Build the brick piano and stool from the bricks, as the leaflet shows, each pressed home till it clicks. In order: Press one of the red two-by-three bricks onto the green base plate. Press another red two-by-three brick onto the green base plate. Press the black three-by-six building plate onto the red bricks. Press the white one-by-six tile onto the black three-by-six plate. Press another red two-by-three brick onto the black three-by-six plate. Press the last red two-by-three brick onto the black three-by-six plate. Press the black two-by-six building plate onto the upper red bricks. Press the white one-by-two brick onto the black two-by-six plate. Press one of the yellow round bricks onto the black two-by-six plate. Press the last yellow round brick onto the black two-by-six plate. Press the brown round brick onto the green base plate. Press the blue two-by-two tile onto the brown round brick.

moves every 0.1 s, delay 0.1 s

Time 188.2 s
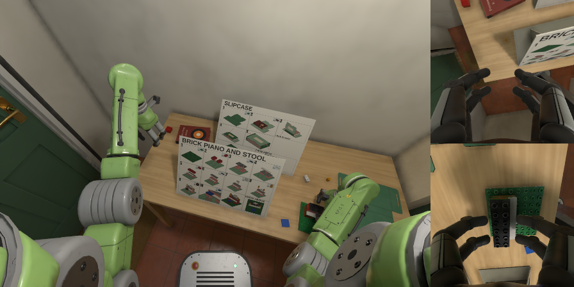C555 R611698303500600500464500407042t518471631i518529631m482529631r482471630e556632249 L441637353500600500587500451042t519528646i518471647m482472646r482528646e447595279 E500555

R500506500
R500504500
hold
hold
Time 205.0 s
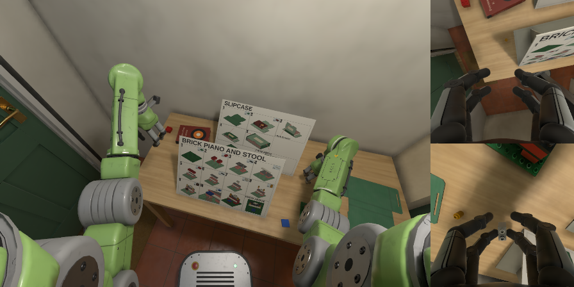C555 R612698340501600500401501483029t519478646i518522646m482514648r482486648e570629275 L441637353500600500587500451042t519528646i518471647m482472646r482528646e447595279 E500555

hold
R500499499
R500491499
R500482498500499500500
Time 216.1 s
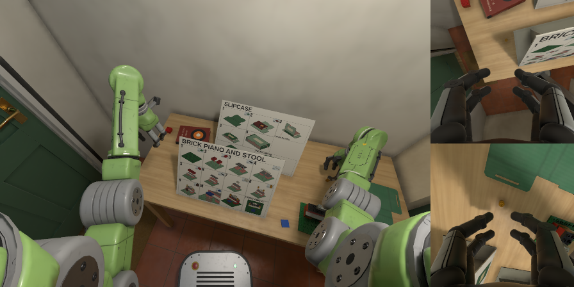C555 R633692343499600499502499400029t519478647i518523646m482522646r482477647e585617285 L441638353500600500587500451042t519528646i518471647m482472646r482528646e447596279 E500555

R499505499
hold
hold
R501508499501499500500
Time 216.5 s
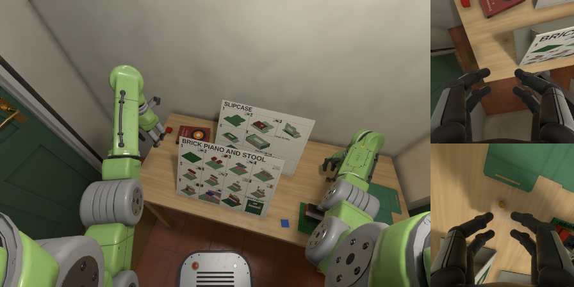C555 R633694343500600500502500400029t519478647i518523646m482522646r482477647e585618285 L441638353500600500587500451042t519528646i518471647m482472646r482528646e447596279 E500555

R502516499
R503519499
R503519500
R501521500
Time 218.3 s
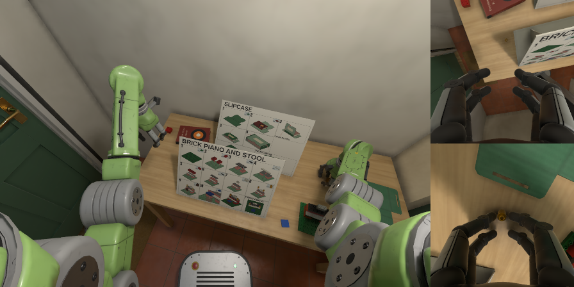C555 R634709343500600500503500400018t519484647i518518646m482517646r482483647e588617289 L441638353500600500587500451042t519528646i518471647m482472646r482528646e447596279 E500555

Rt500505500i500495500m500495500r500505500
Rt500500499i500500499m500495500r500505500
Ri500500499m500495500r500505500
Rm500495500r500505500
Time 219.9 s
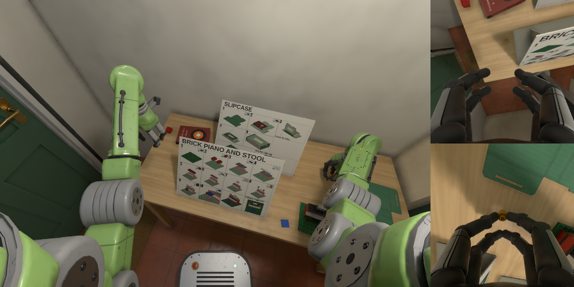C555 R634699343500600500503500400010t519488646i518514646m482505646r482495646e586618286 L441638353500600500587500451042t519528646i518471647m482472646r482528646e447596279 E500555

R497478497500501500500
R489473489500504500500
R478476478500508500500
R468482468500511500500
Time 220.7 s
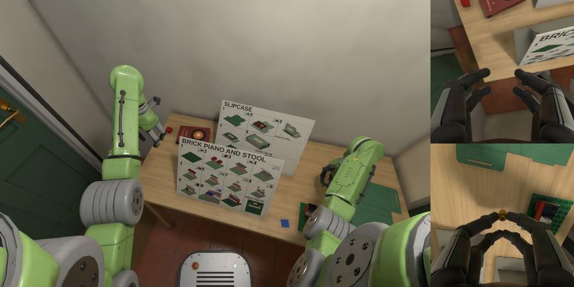C555 R618686328501600501484501401010t519488646i518514646m482505646r482495646e569626267 L441638353500600500587500451042t519528646i518471647m482472646r482528646e447596279 E500555

R463502464499511501500
R468502469499509501500
R473502473499507501500
R479503479499505501500
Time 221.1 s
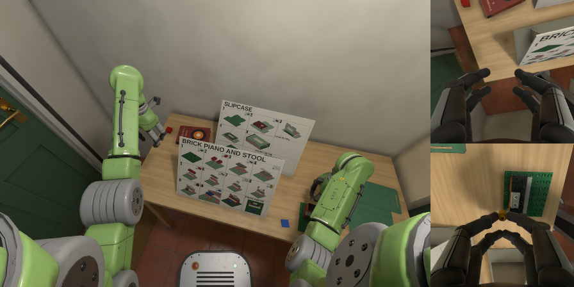C555 R603686313501600501470501405010t519488646i518514646m482505646r482495646e556630252 L441638353500600500587500451042t519528646i518471647m482472646r482528646e447596279 E500555

R485504485
R492503492
hold
hold
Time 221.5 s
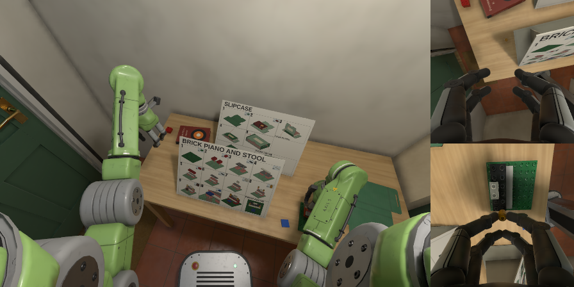C555 R597686307500600500465501406010t519488646i518514646m482505646r482495646e551631245 L441638353500600500587500451042t519528646i518471647m482472646r482528646e447596279 E500555

hold
R500507499499500499500
R500513499
R500514499
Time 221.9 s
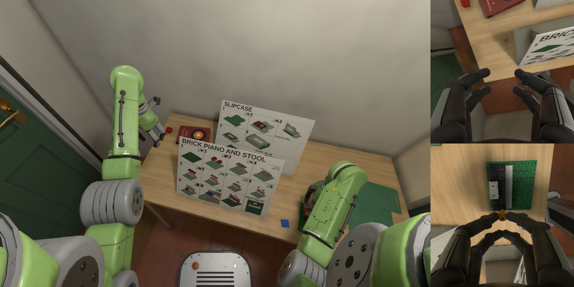C555 R597687307501600500465500406010t519488646i518514646m482505646r482495646e551631245 L441638353500600500587500451042t519528646i518471647m482472646r482528646e447596279 E500555

R500510499
R500509499
R500508499
R500507499
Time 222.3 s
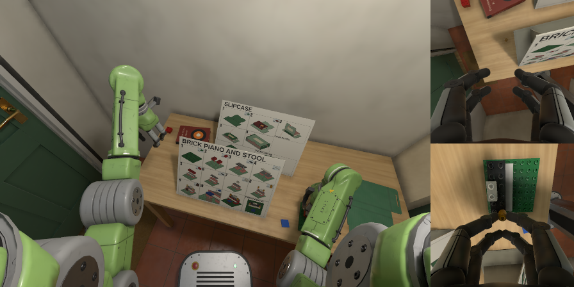C555 R597692307501600499465500406010t519488646i518514646m482505646r482495646e551632245 L441638353500600500587500451042t519528646i518471647m482472646r482528646e447596279 E500555

R500505499
hold
hold
hold
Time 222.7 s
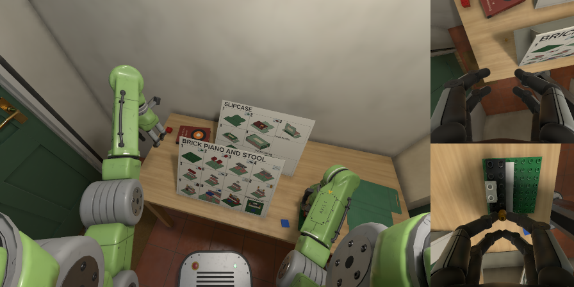C555 R597694307501600499465500406010t519488646i518514646m482505646r482495646e551633245 L441638353500600500587500451042t519528646i518471647m482472646r482528646e447596279 E500555

R500502499501499499500
hold
R499503499
R499504500
R500505500
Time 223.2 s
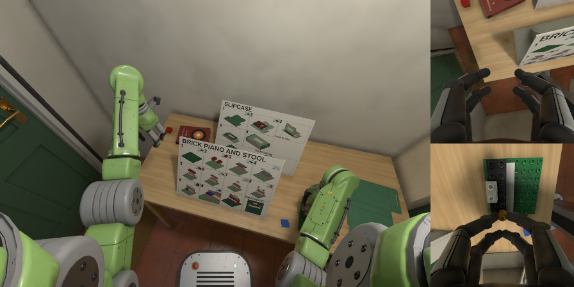C555 R597694307502600500466501406010t519488646i518514646m482505646r482495646e550633245 L441638353500600500587500451042t519528646i518471647m482472646r482528646e447596279 E500555

R500506499
R500506499
R500506499
hold
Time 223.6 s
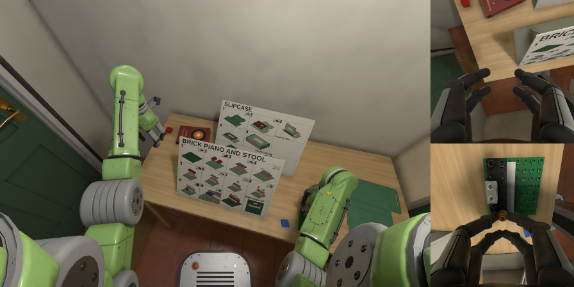C555 R597695307502600500466501406010t519488646i518514646m482505646r482495646e550633245 L441638353500600500587500451042t519528646i518471647m482472646r482528646e447596279 E500555

hold
R499503499
R499502499
hold
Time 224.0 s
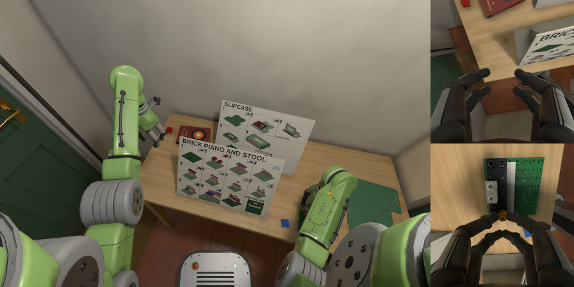C555 R597695307503600500466501406010t519488646i518514646m482505646r482495646e550633245 L441638353500600500587500451042t519528646i518471647m482472646r482528646e447596279 E500555

R500502499
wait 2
Rt500505498i500492498m500492497r500508497
Rt500499500i500499500m500499500r500501500
R499502499i500501500m500501500r500499500
Rt500498500i500501500m500502500r500498500
Ri500502499m500502499r500498499
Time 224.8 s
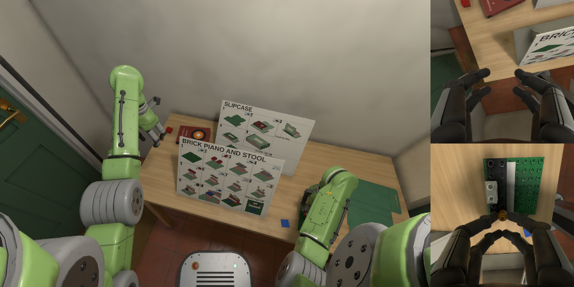C555 R597695307502600500466501406013t519486646i518515646m482507647r482493647e550633245 L441638353500600500587500451042t519528646i518471647m482472646r482528646e447596279 E500555

Rt500498500i500503500m500502500r500498500
Rt500493500i500508500m500511500r500489500
Ri500506500m500512500r500488500
Rt500496500i500503500m500510500r500490500
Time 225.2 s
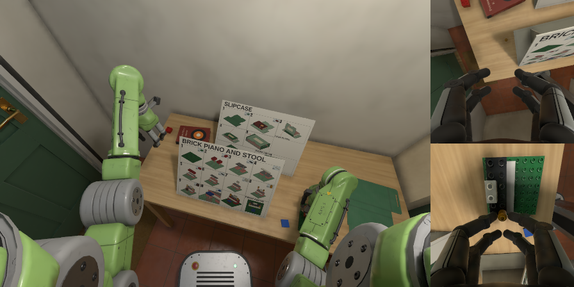C555 R597695307502600500466501406019t519483646i518519646m482510646r482490646e550633245 L441638353500600500587500451042t519528646i518471647m482472646r482528646e447596279 E500555

Ri500499500
Ri500498501
R500500500
R500499500
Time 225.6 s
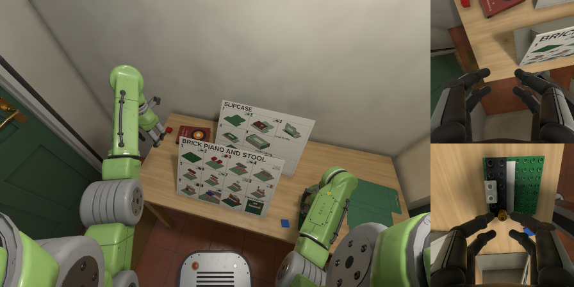C555 R597695307502600500466501406026t519479646i518521646m482520646r482480646e550633245 L441638353500600500587500451042t519528646i518471647m482472646r482528646e447596279 E500555

R500499499
R500497499
R500493499
R500488499
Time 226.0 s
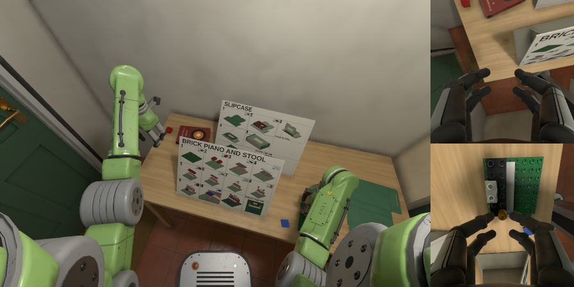C555 R597694307502600500466501406025t519479646i518520647m482520646r482480646e550633245 L441638353500600500587500451042t519528646i518471647m482472646r482528646e447596279 E500555

R500482499
R500480499
R500481500
R500487500
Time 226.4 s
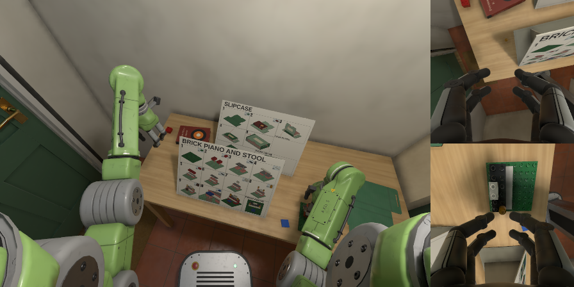C555 R597687307502600500466501406025t519479646i518520647m482520646r482480646e550631245 L441638353500600500587500451042t519528646i518471647m482472646r482528646e447596279 E500555

hold
hold
R500501499
hold
L501507502500504500500t500496500i500505500m500504500r500495500
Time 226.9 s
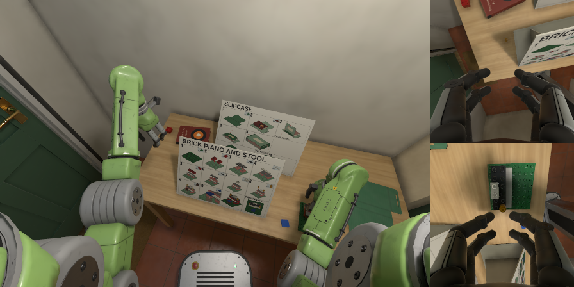C555 R597684307502600500466501406025t519479646i518520647m482520646r482480646e551630245 L441638353500600500587500451042t519528646i518471647m482472646r482528646e447596279 E500555

L503519507500510500500
L505529511500516500500t500496500i500505500m500504500
L506532514500518500500i500504499m500504499r500496499
Re500497500 L506532514501519500500t500490497i500514496m500514496r500486496e502524511
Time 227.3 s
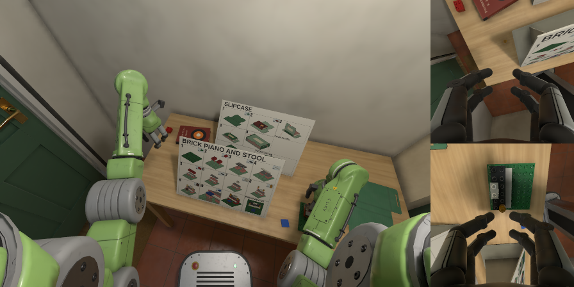C555 R597684307502600500466501406025t519479646i518520647m482520646r482480646e551630245 L442644356500600500580500440033t519525646i518475647m482475646r482524646e447600282 E500555

L506533514501519500500t500499500i500503500m500502500r500497500
L506533513501519500500t500492498i500511497m500510497r500489497
L506532513501519500500t500504502i500494502m500494502r500507502
L506533513501519500500
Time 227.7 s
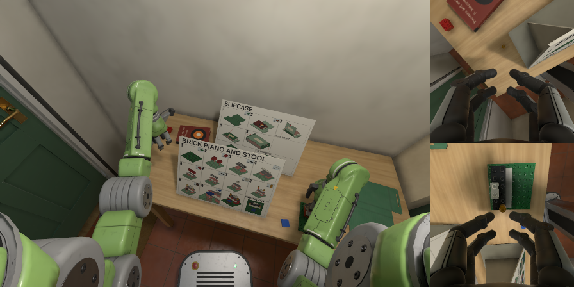C555 R597683307502600500466501406025t519479646i518520647m482520646r482480646e551629245 L444657362500600499562500421021t519520645i518483645m482482645r482516645e448608286 E500555

L506533514501519500500
L506533513501518500500m500497501
L505533513501518499500
L505534512501519499500
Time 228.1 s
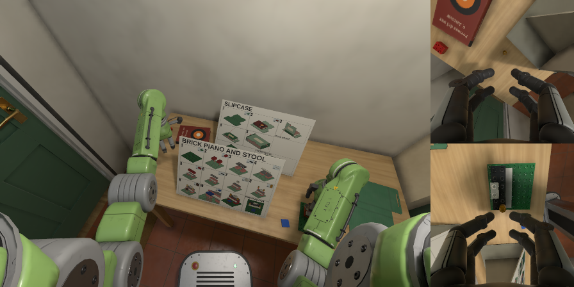C555 R597683307502600500466501406025t519479646i518520647m482520646r482480646e551629245 L446670367500600499539499408028t519522647i518478646m482478646r482522646e449613291 E500555

L505534511501519500500
L504533509502518500500
L503531507502517500500
L502527504501513500500
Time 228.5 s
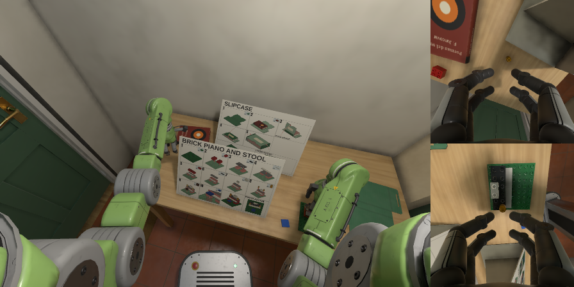C555 R597683307502600500466501406025t519479646i518520647m482520646r482480646e551629245 L448684372500600499514499401029t519523647i518478646m482478646r482522646e449616296 E500555

L501522502
L500515500
L500508499
hold
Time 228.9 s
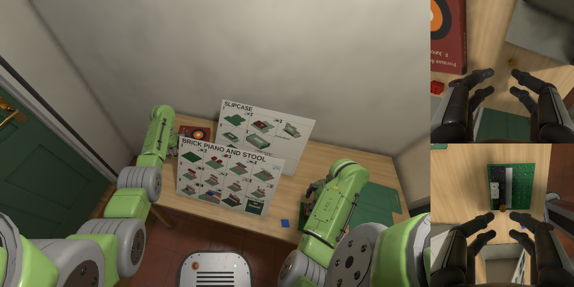C555 R597683307502600500466501406025t519479646i518520647m482520646r482480646e551629245 L449693373500600499502499400029t519523647i518478646m482478646r482522646e450617298 E500555

hold
hold
hold
L501509499
L501517498501500500500
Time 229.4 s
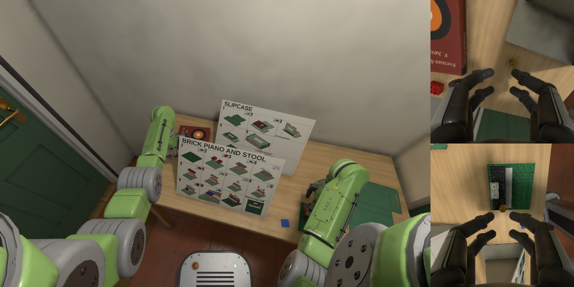C555 R597683307502600500466501406025t519479646i518520647m482520646r482480646e551629245 L449694374500600500502500400029t519523647i518478646m482478646r482522646e450617298 E500555

L501520493
L500518487
L500516484
L500514485
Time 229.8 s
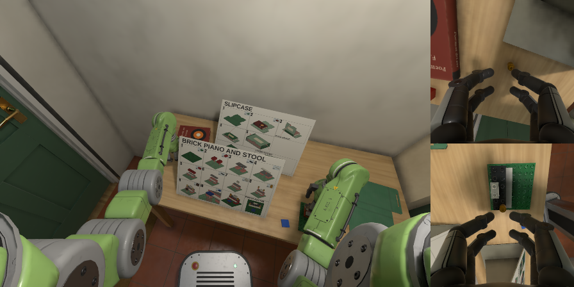C555 R597683307502600500466501406025t519479646i518520647m482520646r482480646e551629245 L449701371500600500502500400029t519523647i518478646m482478646r482522646e450620296 E500555

L500513490
L500513496
L500511499
L500508500
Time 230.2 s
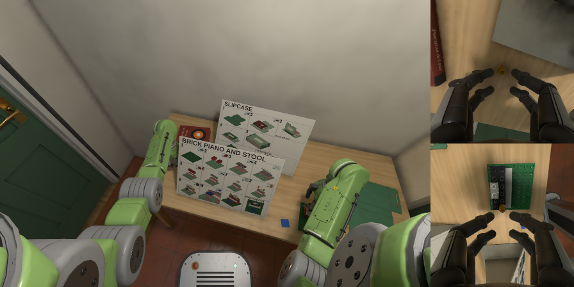C555 R597683307502600500466501406025t519479646i518520647m482520646r482480646e551629245 L449706367500600500502500400029t519523647i518478646m482478646r482522646e450623293 E500555

L500505499
L500503499
hold
hold
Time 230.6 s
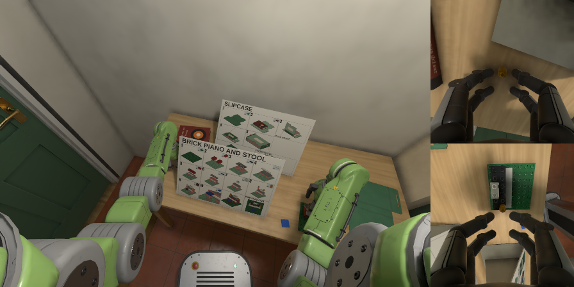C555 R597683307502600500466501406025t519479646i518520647m482520646r482480646e551629245 L449708367500600501503501400029t519523647i518478646m482478646r482522646e450623293 E500555

hold
Lt500495500i500504500m500504500r500496500
L499502500
Lt500495500i500505500m500504500r500496500
Lt500495500i500505500m500504500r500496500
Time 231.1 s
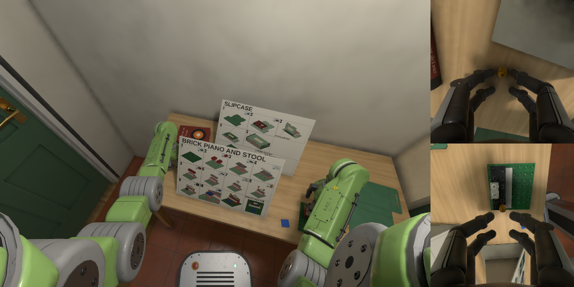C555 R597683307502600500466501406025t519479646i518520647m482520646r482480646e551629245 L449709368500600500502500400022t519518647i518481646m482480646r482519646e450623294 E500555

L500500499t500495500i500504500m500504500r500496500
Lt500495500i500505500m500504500r500496500
L500500499t500495500i500505500m500504500r500496500
Lt500500499i500500499m500504500r500496500
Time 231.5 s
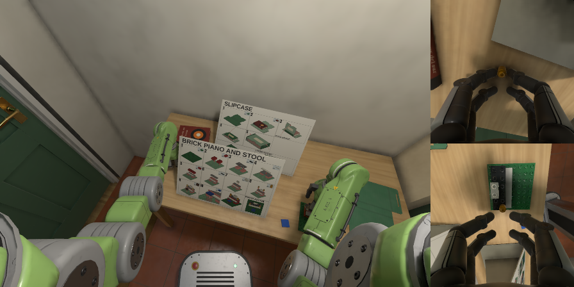C555 R597683307502600500466501406025t519479646i518520647m482520646r482480646e551629245 L449709367500600501502501400013t519514647i518484647m482485646r482515646e450623294 E500555

Lt500500499i500500499m500504500r500496500
Lm500504500r500496500
L500498499m500504500r500496500
L500494499i500499500m500505500r500496500
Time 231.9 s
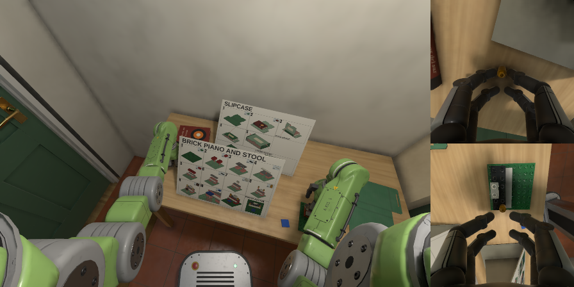C555 R597683307502600500466501406025t519479646i518520647m482520646r482480646e551629245 L449709367500600501502501400014t519514647i518484646m482489646r482511646e450623294 E500555

L500489500m500505500r500495500
L500485503m500505500r500495500
L500480512t500498499i500503499m500502499r500498499
L499478520499500499500t500493498i500510497m500508496r500492496
